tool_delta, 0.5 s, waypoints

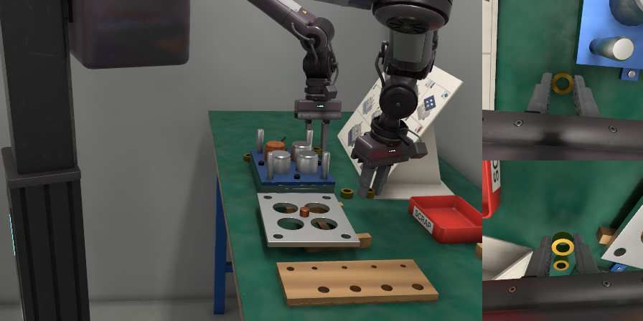R 278 438 999, -10 98 17, -88 -1 -48, 26. L 208 453 1291, 2 98 -20, -99 0 -10, 26. Base. Camera 488, 1 36 93, 100 -4 0

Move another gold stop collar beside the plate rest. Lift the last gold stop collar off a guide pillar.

R505501533501500500497 L497501517500500500497 B500500500
